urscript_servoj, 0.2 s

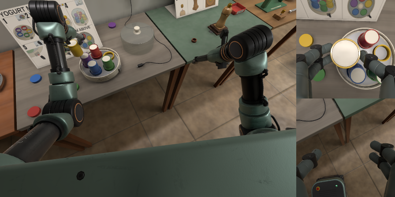R joints 13 29 135 26 -111 115, 491 -309 207, 54 -6 -84, -11 -99 0, 86, tips 0 -52 146, 12 51 147, -12 51 147. L joints 42 2 87 -8 -100 105, 683 288 196, 47 17 -87, 33 -94 0, 43, tips 0 31 145, 12 -29 146, -12 -30 146. Torso joints 746. Base. Camera 118 -8 638, 46 -6 -89, -12 -99 0
servoj([0.2313, 0.5027, 2.3490, 0.4471, -1.9430, 2.0091]) # right
rq_move(81) # right
set_thumb([0.000, -0.052, 0.146]) # right
set_index([0.012, 0.051, 0.147]) # right
set_middle([-0.012, 0.051, 0.147]) # right
servoj([0.7249, 0.0311, 1.5259, -0.1416, -1.7473, 1.8359]) # left
rq_move(167) # left
set_thumb([0.000, 0.031, 0.145]) # left
set_index([0.012, -0.029, 0.146]) # left
set_middle([-0.012, -0.030, 0.146]) # left
set_torso([0.746])
set_base([0.000, 0.000, 0.0000])

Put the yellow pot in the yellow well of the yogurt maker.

servoj([0.2306, 0.5046, 2.3497, 0.4498, -1.9419, 2.0110]) # right
rq_move(80) # right
set_thumb([0.000, -0.053, 0.145]) # right
servoj([0.7946, -0.0964, 1.4133, -0.2641, -1.7053, 1.8598]) # left
rq_move(198) # left
set_thumb([0.000, 0.015, 0.141]) # left
set_index([0.012, -0.018, 0.143]) # left
set_middle([-0.012, -0.018, 0.143]) # left
set_base([0.000, 0.000, -0.0003])
